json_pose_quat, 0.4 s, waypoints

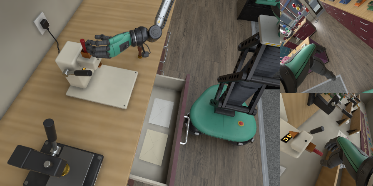R 349 -804 462, -13 -99 -1, 99 -13 -1, 46, tips 15 16 125, 21 78 126, 4 77 125, -12 78 122, -27 80 109. L 549 -8 646, 0 0 -100, -100 0 0, 96, tips 15 12 123, 21 -106 124, 4 -106 125, -13 -107 122, -28 -104 102. Camera 777 -510 937, -48 -14 -87, -25 97 -2
{"right": {"position": [0.349, -0.804, 0.462], "rotation": [0.460, 0.532, 0.472, -0.532], "gripper": 0.046, "thumb": [0.015, 0.016, 0.125], "index": [0.021, 0.078, 0.126], "middle": [0.004, 0.077, 0.125], "ring": [-0.012, 0.078, 0.122], "little": [-0.027, 0.080, 0.109]}, "left": {"position": [0.549, -0.008, 0.646], "rotation": [0.000, 0.708, -0.706, 0.000], "gripper": 0.096, "thumb": [0.015, 0.012, 0.123], "index": [0.021, -0.106, 0.124], "middle": [0.004, -0.106, 0.125], "ring": [-0.013, -0.107, 0.122], "little": [-0.028, -0.104, 0.102]}}

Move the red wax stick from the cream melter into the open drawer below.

{"right": {"position": [0.350, -0.809, 0.459], "rotation": [0.461, 0.532, 0.472, -0.531], "gripper": 0.041, "thumb": [0.015, 0.022, 0.125], "index": [0.021, 0.074, 0.126], "middle": [0.004, 0.074, 0.125], "ring": [-0.012, 0.074, 0.122], "little": [-0.027, 0.078, 0.109]}}
